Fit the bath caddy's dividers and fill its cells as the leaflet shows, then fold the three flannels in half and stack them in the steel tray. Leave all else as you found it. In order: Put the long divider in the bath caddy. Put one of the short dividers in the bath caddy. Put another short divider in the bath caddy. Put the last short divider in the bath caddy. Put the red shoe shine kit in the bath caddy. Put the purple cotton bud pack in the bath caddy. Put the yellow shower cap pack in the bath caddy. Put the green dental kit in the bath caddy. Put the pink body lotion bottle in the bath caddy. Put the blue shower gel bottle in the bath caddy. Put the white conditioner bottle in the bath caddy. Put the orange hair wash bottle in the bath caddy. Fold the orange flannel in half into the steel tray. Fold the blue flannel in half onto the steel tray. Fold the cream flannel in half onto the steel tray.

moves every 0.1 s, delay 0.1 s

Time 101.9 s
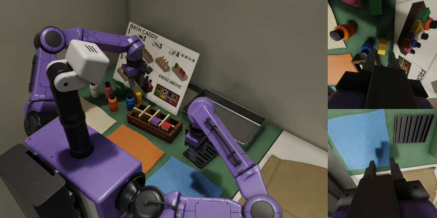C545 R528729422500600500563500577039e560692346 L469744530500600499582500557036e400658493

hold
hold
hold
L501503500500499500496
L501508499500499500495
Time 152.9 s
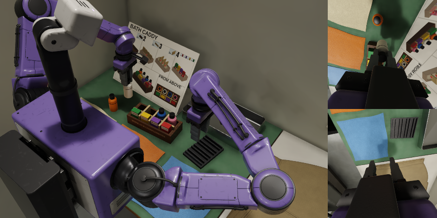C545 R528702422500600500563500578039e560664346 L463724513499600500556501583023e399622486

L547503471e536503495
L545505473e535505495
L540507476500500498500e532506496
L527510484e522507498
L512511493e512506501
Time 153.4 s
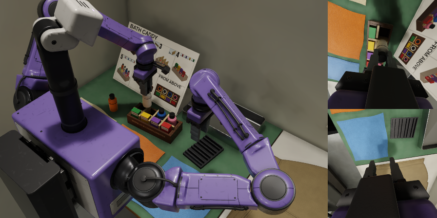C545 R528702422500600500563500577039e560664346 L483726500499600500556500583023e416624483

hold
L500503501
hold
hold
hold
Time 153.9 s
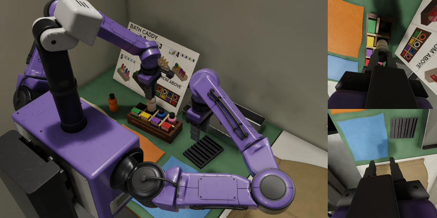C545 R528702422500600500563500578039e560664346 L486729498500600500556500583023e419626483

L499500500
hold
L498501501
L499501500
L500503500
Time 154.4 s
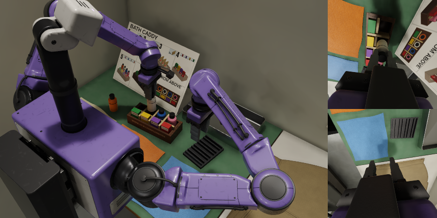C545 R528702422500600500563500578039e560664346 L486729498500600500556500583023e419626483

L500505500
L500506500
L500506500
L500506500
L499506500
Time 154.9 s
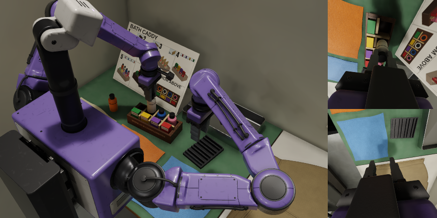C545 R528702422500600500563500577039e560664346 L486731498500600500556500583023e420627484

L499507500
L500507500
L500506500
L500506500
L500506500
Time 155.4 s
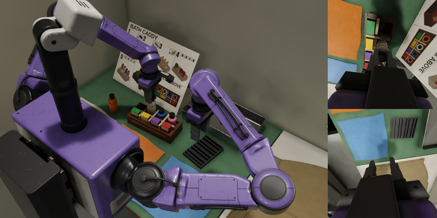C545 R528702422500600500563500578039e560664346 L486734498500600500556500583023e421628485

L500507500
L500506500
L500506500
L500506500
L499507500
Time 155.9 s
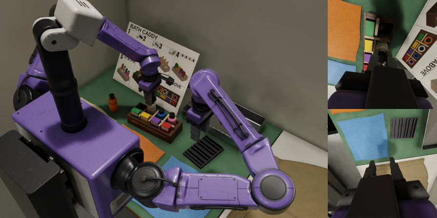C545 R528702422500600500563500578039e560664346 L486737498500600500556500583023e422629486

L499507500
L500506500
L500506500
L500506500e505502499
L500506500
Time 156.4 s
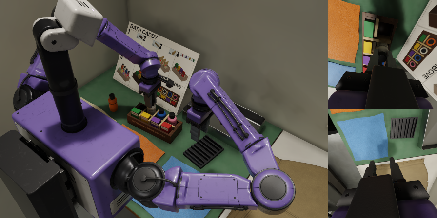C545 R528702422500600500563500578039e560664346 L486741499500600500556500583023e423631487

L500506499
L500506499
L500507500
L500506500
L500506500
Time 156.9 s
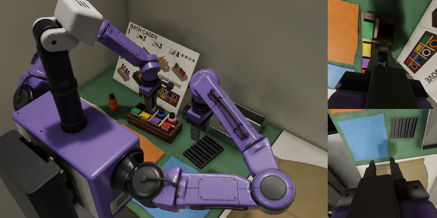C545 R528702422500600500563500578039e560664346 L486744498500600500556500583023e425632487

L499505500
hold
L500500500
hold
hold
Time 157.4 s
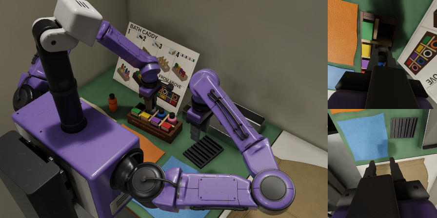C545 R528702422500600500563500578039e560664346 L486745498501600500556499583023e426633487

hold
hold
hold
L499500500500500500515
hold
hold
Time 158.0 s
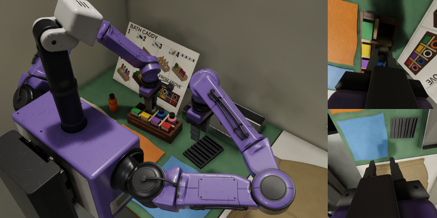C545 R528702422500600500563500577039e560664346 L486745498500600500556500583038e426633487

hold
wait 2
L500492500
L499484501
L496474502
L489470504
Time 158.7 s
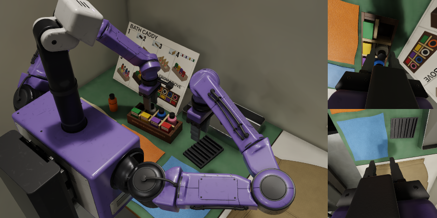C545 R528702422500600500563500578039e560664346 L486742499500600500556500583038e424632487

L475477510
L460488517e466488502
L451497522e463491504
L448500523e461494504
L448500523e461496503
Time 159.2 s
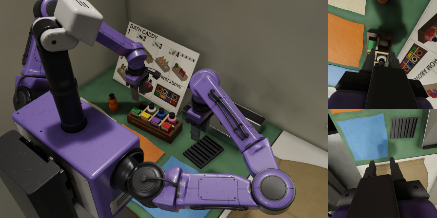C545 R528702422500600500563500578039e560664346 L471734505501600500556499583038e410626487

L448500522e461498502
L448500522499501501500e462499500
L450502522
L458509519500500501500
L469516513
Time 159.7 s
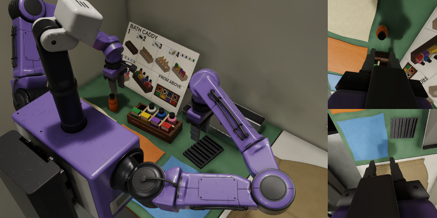C545 R528702422500600500563500578039e560665346 L448734516501600499556500583038e392625488

L483519507
L493516503
L498510501
hold
hold
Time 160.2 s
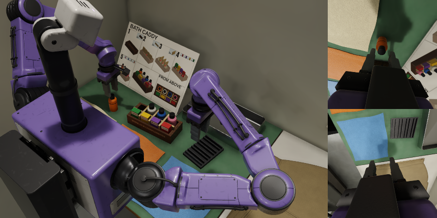C545 R528702422500600500563500577039e560665346 L442741519500600500556500583038e388627490

L500500500
hold
L501501500
L500507500
L499514500
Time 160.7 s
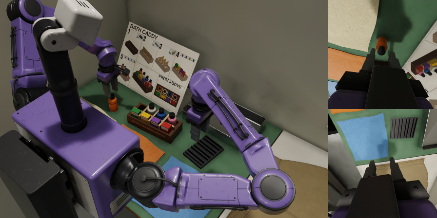C545 R528702422500600500563500578039e560664346 L442741519500600500556500583038e389627491

L499518500
L499518500
L500512500
hold
L500501500
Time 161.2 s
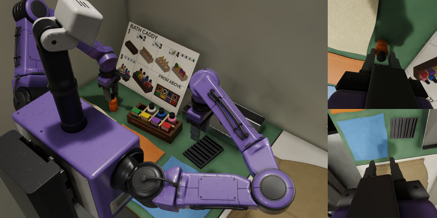C545 R528702422500600500563500578039e560665346 L442748519500600500556500583038e391631494

Le504498499
hold
hold
hold
L500500500500500500476
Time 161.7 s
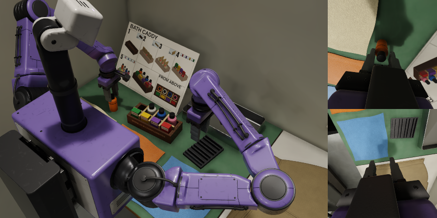C545 R528702422500600500563500578039e560664346 L442749519500600500556500583038e393630494

hold
hold
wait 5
L500492500
L500483500
L500472500
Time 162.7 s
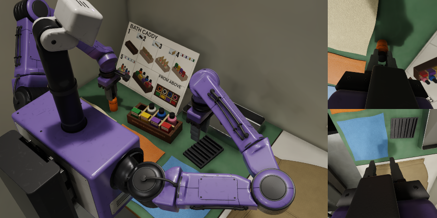C545 R528702422500600500563500577039e560664346 L442748519500600500556500583023e392630493

L500465499
L500462499
L500461499e487486482
L502462499
L506464498
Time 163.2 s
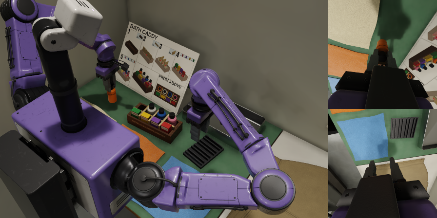C545 R528702422500600500563500578039e560664346 L442733519500600500556500583023e385624487

L519474493
L533485488
L544496485e533497502
L548502483
L549504482
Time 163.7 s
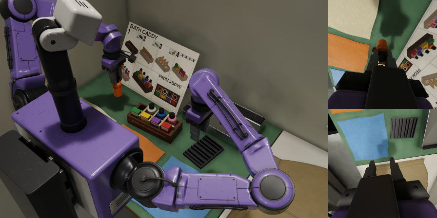C545 R528702422500600500563500577039e560664346 L452722515499600500556500583023e389621483

L548505482
L544507483
L539510485e534506501
L525511491
L512511496
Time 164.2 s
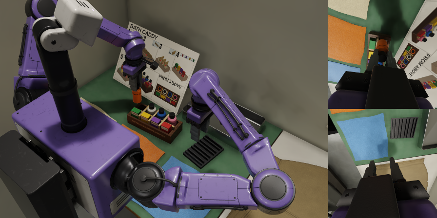C545 R528702422500600500563500578039e560664346 L473725507499600500556501583023e407623485

L502507500
hold
hold
L500500500
hold
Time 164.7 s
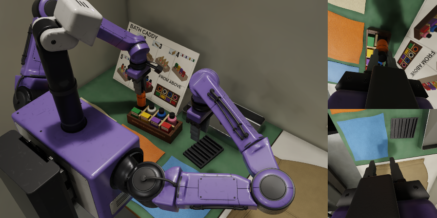C545 R528702422500600500563500578039e560664346 L475728506500600500556500583023e410624485

hold
L500500500
L500501500
hold
L500502500
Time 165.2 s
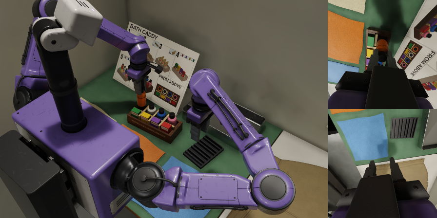C545 R528702422500600500563500578039e560664346 L476728506500600500556500583023e410624485

L500504500
L500506500
L500506500
L500506500
L500506500
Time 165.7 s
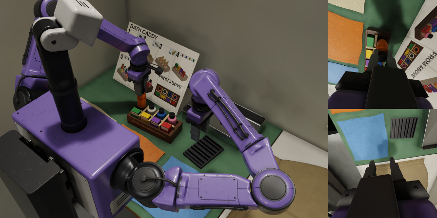C545 R528702422500600500563500577039e560664346 L476730506500600500556500583023e411625486

L500506500
L500506500
L500507500
L499507499
L499507499
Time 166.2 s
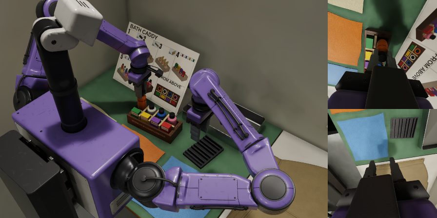C545 R528702422500600500563500578039e560664346 L476733506500600500556500583023e412626487

L500506500
L500506500
L500506500
L500506500
L500506500
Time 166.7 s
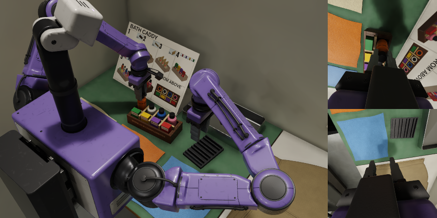C545 R528702422500600500563500578039e560664346 L476737505500600500556500583023e414628488

L500506500
L500506500
L500506500
L500507500
L499507500e505501499
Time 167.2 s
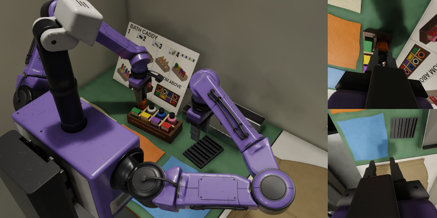C545 R528702422500600500563500578039e560664346 L476740506500600500556500583023e415629489

L499507500
L500506500
L500506499
L500506500
L500506500
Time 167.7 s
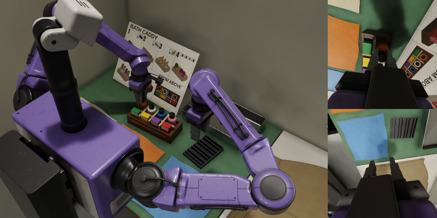C545 R528702422500600500563500577039e560664346 L476743506500600500556500583023e417630489

L500506500
L500506500
L500505500
L500500500
hold
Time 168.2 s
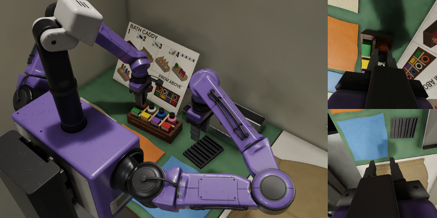C545 R528702422500600500563500578039e560664346 L476745506500600500556500583023e418631490

hold
hold
hold
hold
L500500500500500500521
hold
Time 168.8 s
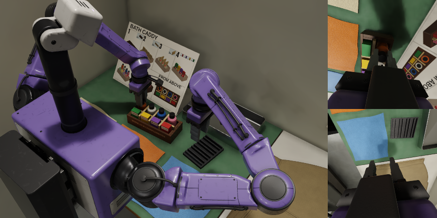C545 R528702422500600500563500577039e560664346 L476745506500600500556500583023e418631490

hold
hold
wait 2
R496505505500500500503 L500493500
R491510510500500500505 L500485500500500500505
R484517516 L499476499
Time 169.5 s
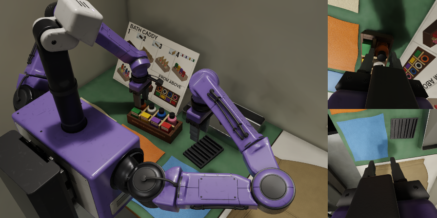C545 R527703423500600500563500577044e560664347 L476744506500600500556500583044e418631490

R480521520 L499472498500500500506
R477524524500501500500 L497473495500501500500
R476526525500502500503e502507537 L496479490500503500500
R475527527501503500500 L493488484500506500500
R473529528501504500500 L492495480500508500500e493490491
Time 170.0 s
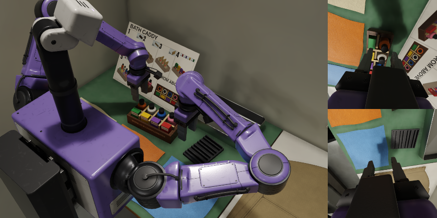C545 R518713433500600499564501576047e562665360 L475733503500600500558500582050e411626487

R472530529501505500500 L491499477500509500500
R472530529501506501500 L490501476500509501500
R472530530501506501500e491513541 L489502475500509500500
R473529529501505500503e489515540 L489502475500508500500
R477524524501504500500 L491502479499507500500
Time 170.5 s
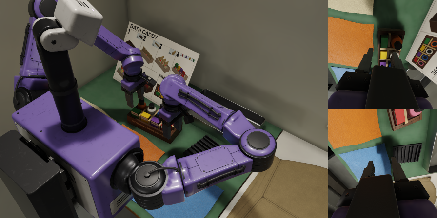C545 R506727446500600499571501571047e559669380 L470733492500600501569499573050e408622483

R484517517501503500500 L494501485499505500500
R491510510 L497500492
L499500496500501500500
hold
hold
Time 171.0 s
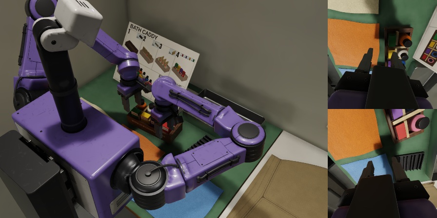C545 R500733453500600500573500568050e556673390 L468733487501600500573500568050e406620482

hold
hold
hold
B496500502
B484500508
B468500516
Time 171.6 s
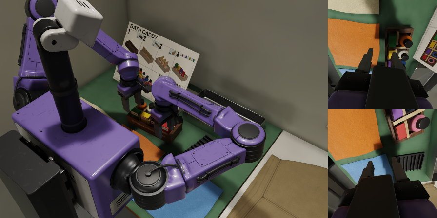C545 R500733452500600500573500569050e556673390 L467733487500600500573500569050e406620481

B455499522
L495497496 B449499526
B450499524
B458499520
B473500513
